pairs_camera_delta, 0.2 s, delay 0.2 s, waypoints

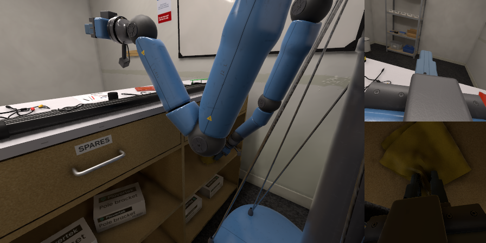R 236 245 1143, -50 71 50, 25 -43 87, 22. L -293 -292 526, -86 -27 44, 51 -30 81, 0. Camera 1041, -2 -94 -34

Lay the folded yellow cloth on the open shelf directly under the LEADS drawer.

R: position x=+2 y=+1 z=+3 rotation rx=-1.0 ry=-0.1 rz=+0.1 grip=+10 | L: position x=+0 y=-1 z=+1 rotation rx=-0.5 ry=+0.0 rz=+0.0
